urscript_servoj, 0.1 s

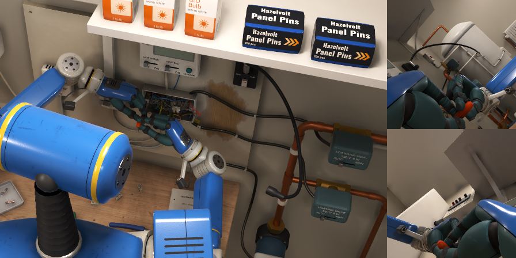R joints 25 10 3 70 139 -74 -97, 598 -81 311, 27 96 3, -1 -3 100, 0, tips 16 36 124, 17 55 126, 6 45 63. L joints 64 25 -40 61 118 -68 -71, 618 -75 313, -3 -52 -85, 15 84 -52, 0, tips 17 -38 124, 16 -57 126, 7 -44 63. Torso joints 753. Camera -590 -215 1515, 70 0 -71, 6 -100 6
servoj([0.4409, 0.1806, 0.0531, 1.2220, 2.4229, -1.2908, -1.6876]) # right
rq_move(255) # right
set_thumb([0.016, 0.036, 0.124]) # right
set_index([0.017, 0.055, 0.126]) # right
set_middle([0.006, 0.045, 0.063]) # right
servoj([1.1213, 0.4333, -0.7050, 1.0651, 2.0621, -1.1872, -1.2351]) # left
rq_move(255) # left
set_thumb([0.017, -0.038, 0.124]) # left
set_index([0.016, -0.057, 0.126]) # left
set_middle([0.007, -0.044, 0.063]) # left
set_torso([0.753])

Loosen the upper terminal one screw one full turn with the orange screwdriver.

servoj([0.4470, 0.2233, 0.0309, 1.2522, 2.3731, -1.2449, -1.6475]) # right
rq_move(254) # right
set_thumb([0.018, 0.073, 0.104]) # right
set_index([0.022, 0.024, 0.109]) # right
set_middle([0.006, 0.045, 0.062]) # right
servoj([1.0695, 0.3916, -0.6305, 0.9966, 2.1277, -1.1989, -1.3428]) # left
set_thumb([0.020, -0.071, 0.107]) # left
set_index([0.023, -0.024, 0.107]) # left
set_middle([0.006, -0.044, 0.063]) # left
